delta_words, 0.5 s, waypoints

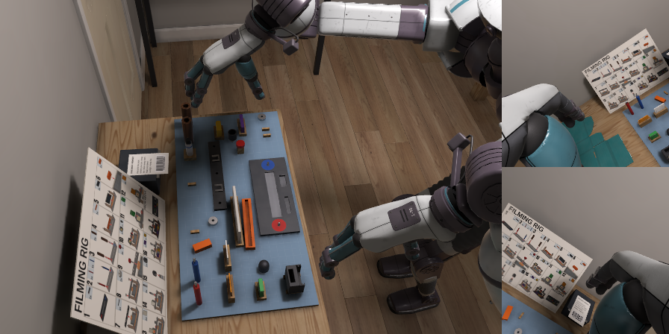R -42 750 770, 0 100 0, -99 0 -13, 119, tips 21 -14 152, 30 130 154, 6 130 155. L 207 715 362, 0 100 0, 99 0 13, 119, tips 21 14 152, 30 -130 154, 6 -130 154. Base. Camera 1167, 1 79 61, 100 -1 0

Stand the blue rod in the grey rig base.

R away 1 tipaway 0 L away 1 tipaway 0 B499512500
